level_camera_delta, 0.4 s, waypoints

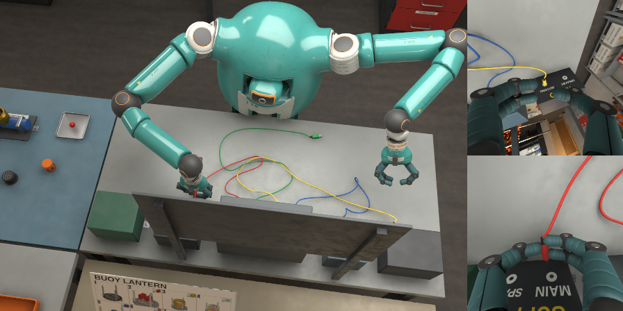R -138 1432 562, -2 100 3, 98 2 -18, 4, tips 0 -13 129, 12 6 130, -12 11 130. L 516 1328 551, 18 84 -50, 91 -34 -25, 20, tips 0 19 130, 12 -18 131, -12 -18 131. Base. Camera 1469, -1 90 44, 100 1 0

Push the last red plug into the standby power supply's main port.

R501498492501499499496t500515490i500487492m500488493 L500500500500500500501t500501500i500499500m500499500
